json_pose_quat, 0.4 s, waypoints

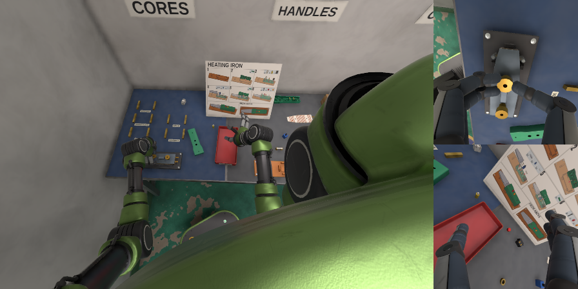R 481 -351 151, 78 -25 -58, 20 -77 60, 126, tips 0 -75 146, 12 74 147, -12 74 147. L 575 78 50, -4 2 -100, 86 -50 -5, 15, tips 0 17 129, 12 -15 131, -12 -15 131. Base. Head -28 63. Camera 89 -31 945, 39 -21 -89, -48 -88 0
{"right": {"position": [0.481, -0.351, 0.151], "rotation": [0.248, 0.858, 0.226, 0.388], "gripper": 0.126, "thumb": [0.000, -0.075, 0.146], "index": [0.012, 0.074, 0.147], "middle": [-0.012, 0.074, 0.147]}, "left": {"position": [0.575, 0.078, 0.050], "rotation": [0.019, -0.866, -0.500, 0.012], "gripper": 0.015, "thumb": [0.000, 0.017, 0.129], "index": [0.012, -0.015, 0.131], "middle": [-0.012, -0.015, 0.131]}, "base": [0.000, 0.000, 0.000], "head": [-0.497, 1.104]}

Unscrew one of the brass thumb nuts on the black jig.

{"right": {"position": [0.480, -0.351, 0.151]}, "left": {"position": [0.575, 0.077, 0.050], "rotation": [0.021, -0.901, -0.434, 0.011], "gripper": 0.021, "thumb": [0.000, 0.021, 0.130], "index": [0.012, -0.019, 0.131], "middle": [-0.012, -0.019, 0.131]}}
